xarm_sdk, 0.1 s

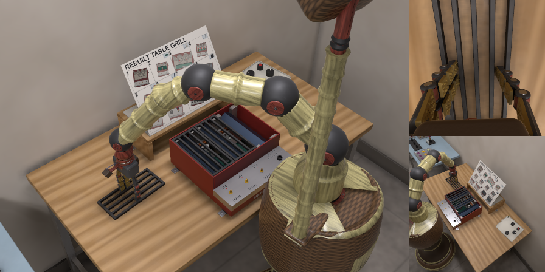R 630 310 22, 0 -1 -100, -100 6 0, 64. Base. Camera -389 1013 1503, 48 -53 -70, -74 -67 0
arm.set_servo_cartesian([629.6, 310.1, 22.3, 179.8, -0.5, -93.3])
arm.set_gripper_position(411)
base.move(0.0, 0.0, 0.0)

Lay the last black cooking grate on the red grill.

arm.set_servo_cartesian([629.7, 310.1, 22.6, 179.9, -0.5, -93.3])
arm.set_gripper_position(315)
